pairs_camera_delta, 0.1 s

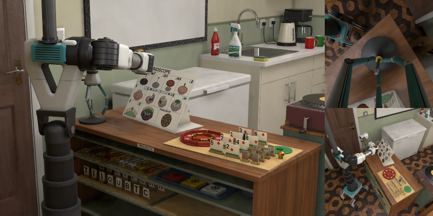R -352 24 2653, 1 98 18, 33 -17 93, 41, tips 0 -17 200, 12 11 197, -41 24 200. Base. Camera 1543, 0 -97 -25

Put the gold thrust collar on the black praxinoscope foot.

position x=+0 y=+7 z=+1 rotation rx=+0.1 ry=+0.0 rz=+0.0 grip=-15 thumb thumb_x=+0 thumb_y=+12 thumb_z=-3 index index_x=-5 index_y=-14 index_z=-4 middle middle_x=+0 middle_y=+0 middle_z=+0 | base forward=+0 left=+0 turn_left=+0.0
